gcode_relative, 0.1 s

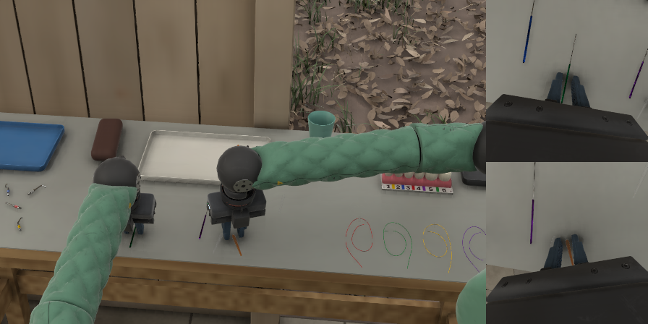R 798 -358 14, 20 -14 -97, -57 -82 0, 20. L 967 -231 15, 24 -32 -92, -81 -59 0, 18. Camera 27 538 1069, 51 -62 -59, -77 -64 0

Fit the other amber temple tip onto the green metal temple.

T1 G91 G1 X0.1 Y-0.4 Z0.0 A0.0 B0.0 C0.0 S0.0
T2 G91 G1 X0.0 Y0.0 Z0.0 A0.0 B0.0 C0.0 S0.3
